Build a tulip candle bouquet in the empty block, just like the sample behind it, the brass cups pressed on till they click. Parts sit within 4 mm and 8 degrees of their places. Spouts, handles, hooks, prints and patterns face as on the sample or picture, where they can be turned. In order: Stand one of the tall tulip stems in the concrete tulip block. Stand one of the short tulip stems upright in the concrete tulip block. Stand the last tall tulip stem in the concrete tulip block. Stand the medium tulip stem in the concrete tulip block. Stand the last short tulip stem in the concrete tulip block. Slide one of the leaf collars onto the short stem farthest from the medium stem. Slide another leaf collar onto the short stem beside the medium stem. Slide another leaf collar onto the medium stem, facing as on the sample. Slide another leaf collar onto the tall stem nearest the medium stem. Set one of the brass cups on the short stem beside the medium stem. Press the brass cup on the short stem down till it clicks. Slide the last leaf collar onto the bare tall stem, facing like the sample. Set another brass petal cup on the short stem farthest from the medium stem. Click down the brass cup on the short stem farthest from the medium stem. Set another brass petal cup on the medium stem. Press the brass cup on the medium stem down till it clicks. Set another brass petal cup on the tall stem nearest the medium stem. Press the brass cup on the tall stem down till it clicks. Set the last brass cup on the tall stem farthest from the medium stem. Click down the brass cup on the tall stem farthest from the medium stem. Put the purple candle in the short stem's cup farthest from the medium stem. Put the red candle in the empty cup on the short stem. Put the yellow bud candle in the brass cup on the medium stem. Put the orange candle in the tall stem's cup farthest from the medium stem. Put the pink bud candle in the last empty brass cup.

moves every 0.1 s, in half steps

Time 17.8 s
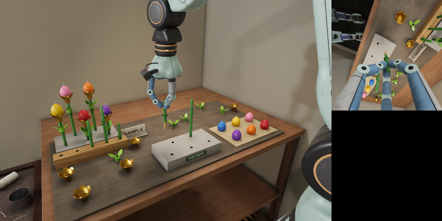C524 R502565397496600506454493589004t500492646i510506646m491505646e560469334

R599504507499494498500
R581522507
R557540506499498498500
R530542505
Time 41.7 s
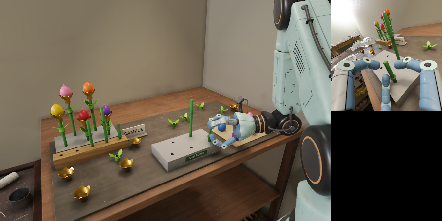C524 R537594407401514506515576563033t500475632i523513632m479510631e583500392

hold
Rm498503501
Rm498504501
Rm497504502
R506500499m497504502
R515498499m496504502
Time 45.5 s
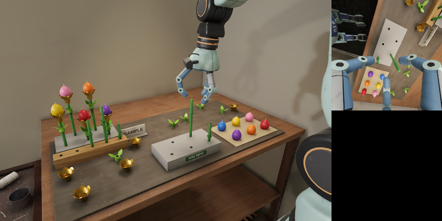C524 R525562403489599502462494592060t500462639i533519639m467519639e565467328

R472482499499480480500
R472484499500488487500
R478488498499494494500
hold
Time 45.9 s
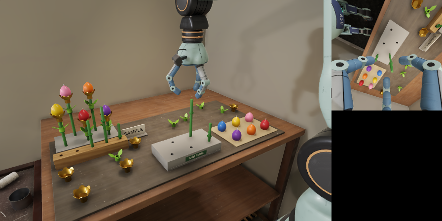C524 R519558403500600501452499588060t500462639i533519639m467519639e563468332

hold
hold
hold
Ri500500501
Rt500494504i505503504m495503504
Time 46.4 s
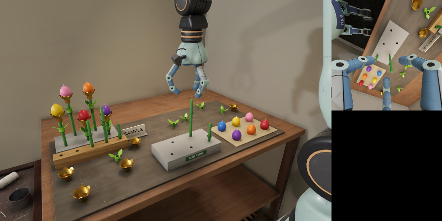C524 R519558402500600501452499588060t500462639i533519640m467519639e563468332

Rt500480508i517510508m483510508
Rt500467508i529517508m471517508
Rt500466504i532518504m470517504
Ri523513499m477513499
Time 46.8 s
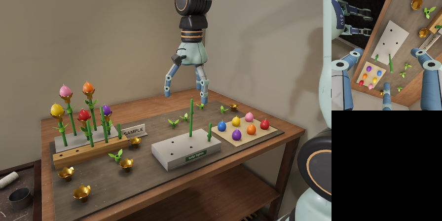C524 R519558402500600501452499588131t500427648i564537648m437536648e563468332

Rt500487498m488507498
hold
hold
hold
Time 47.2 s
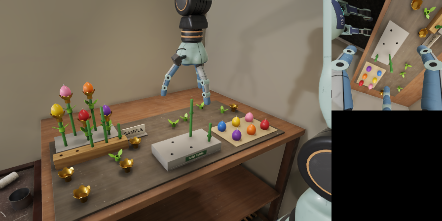C524 R519558402500600501452499588142t500418646i571541646m429541647e563468332

R492482502t500508501i492496500m508496500
R479464502t500514500i489494500m511494500
R452464503t500513500i489494500m510494500
R423474504t500509500i490494500m509495500
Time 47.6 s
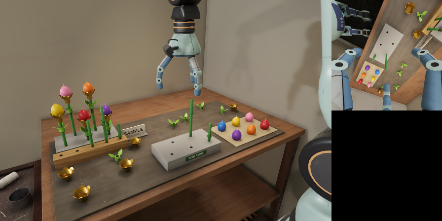C524 R512551403500600501452499588122t500432647i559534647m440535647e562468333

R406490506t500505500i490494500m510494500
R400500507t500504500i490494500m510494500
R397504507t500505500i490494500m510495500
R399506506t500506500i490494500m510494500
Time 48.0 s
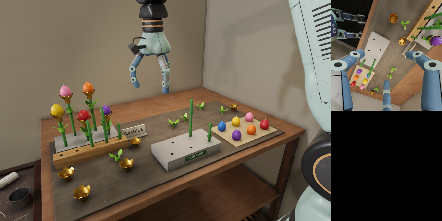C524 R490551404500600501452500588100t500438647i548528647m451528647e552472343

R397508507t500508500i490494500m510494500
R398508508t500509500i490494500m510494500
R398508508t500509500i490494500m510494500
R399508506501498502500t500509500i490494500m510494500
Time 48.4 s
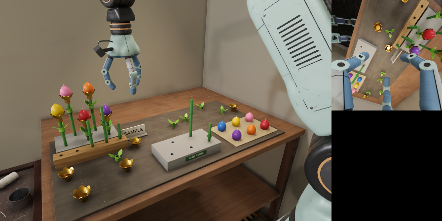C524 R467552406500600501452500588075t500448647i536521647m463521647e537481351

R399514506t500508500i489494500m511494500
R406522506t500511500i489494500m511494500
R424536506t500512500i489494500m511494500
R447546503t500512500i489494500m511493500
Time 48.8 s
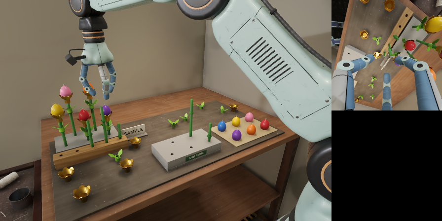C524 R449559407500600501451500587048t500461647i524514647m475515647e522494358

R474544502t500513500i495497500m505497500
R494534501t500513500i495497500m505497500
R502518499t500513500
Rt500503499i494496498m507496498
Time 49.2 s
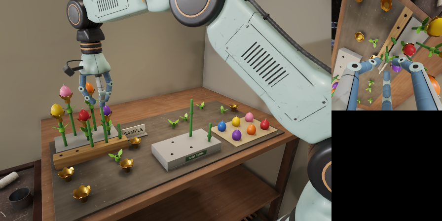C524 R447565407500600501451499587029t500476647i518511647m481511647e519497359

R500500500t500505500i499499500m502499500
Rt500503500
R500502500
R500516500
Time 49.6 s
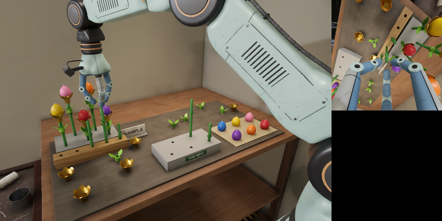C524 R447565407500600501451499587024t500480647i517510647m483510647e519497359

R500530500
R500536500
R499536498t500506500i495497500m505497500
R499524498
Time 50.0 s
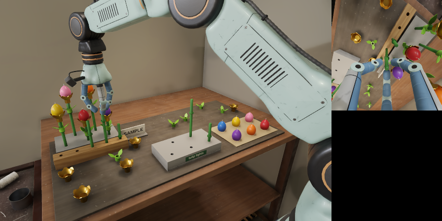C524 R447573407500600501451499587020t500483647i516509647m484509647e519498359

R500512500t500506500i495497500m505497500
Rt500506499i495497499m506497499
Rt500506500i495497500m506497500
Rt500505500i495497500m505497500
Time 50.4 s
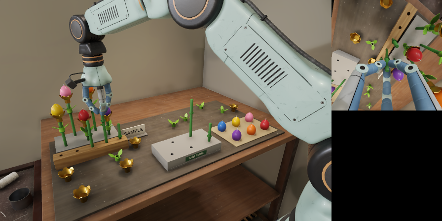C524 R447574407500600501451499587008t500489647i511506647m490506647e518498359

Rt500500499i499500499m501499499
Rt500504497i494497496m506496495
Rt500508495i489494492m512493492
R500496500t500511494i486492491m514492491
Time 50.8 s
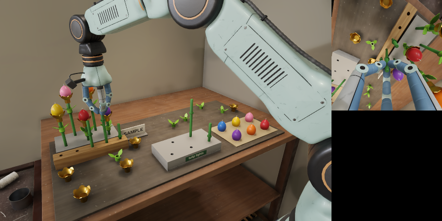C524 R447573407500600501451499587005t500490646i509505646m491505646e518498359

R500478500t500510495i487493492
R500456500
R502434499
R509420500
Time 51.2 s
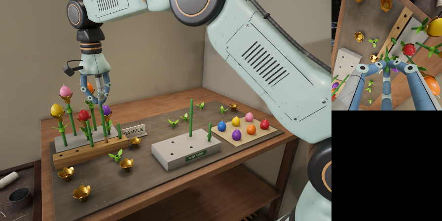C524 R447565407500600501451499587004t500490646i509505646m491505646e519497359

R538426500
R570440499
R590458500
R597474499497500499500
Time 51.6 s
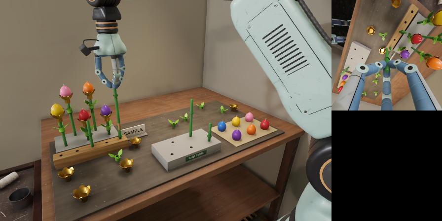C524 R460551407499600501451499587004t500490646i509505646m491505646e530486355

R599482500
R601482499
R601482499
R599486500
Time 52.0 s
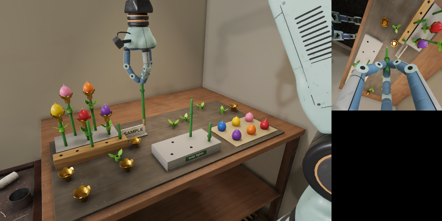C524 R485547407499600500451499587004t500490646i509505646m491505646e545476348

R599492500
R597498499
R578516497i488492492m513494492
R555536498
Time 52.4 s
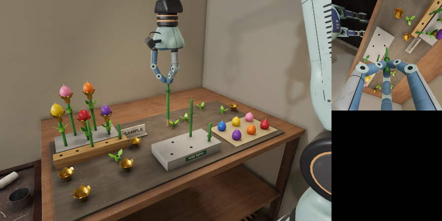C524 R504549406499600500451499587004t500490646i509505646m491505646e556470340

R528540501
R507532501
R500518500
R500506500
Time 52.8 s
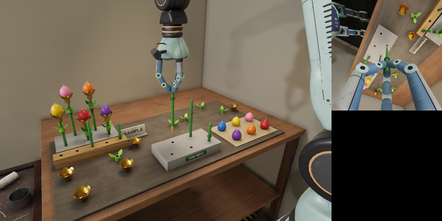C524 R506555406500600500451500587004t500490646i509505646m491505646e557470340

hold
hold
R498520501
R499538503
R501542502
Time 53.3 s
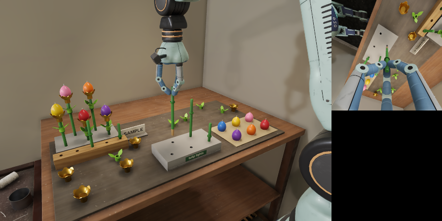C524 R506559407500600500451500587004t500490646i509505646m491505646e556471341

R500536500
R500526500
R500522500
R500526500
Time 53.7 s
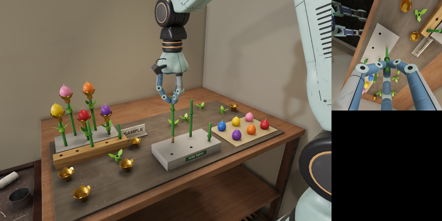C524 R506566407500600500451500587004t500490646i509505646m491505646e555471342

R500532500
R500530500
R500522500
R500512500
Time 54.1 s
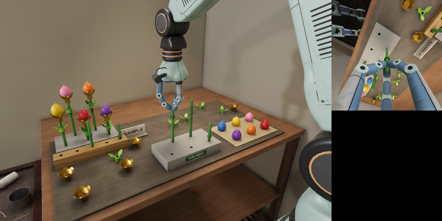C524 R506572407500600500451500587004t500490646i509505646m491505646e553472344

hold
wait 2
Rt500505498i494496497m506496497
R500498500t500500501i499500500m501500500
Rt500498500i502501500m498501500
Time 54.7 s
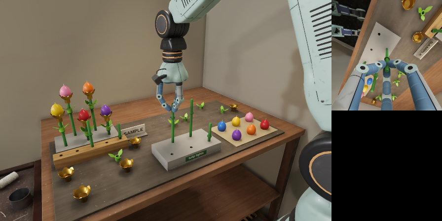C524 R506572407500600500451500587007t500489647i510506646m490506647e553472344

R500496500t500496500i503502500m497502500
R500478500t500491499i507504499m493504499
R496456500t500491500i507504500m492504500
R474442498t500494500i505503500m494503500
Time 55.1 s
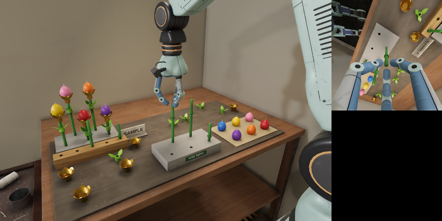C524 R505565407500600500451500587022t500480646i516509646m484509646e554472343

R445442495i502502501
R418458494
R401478493
R394496492
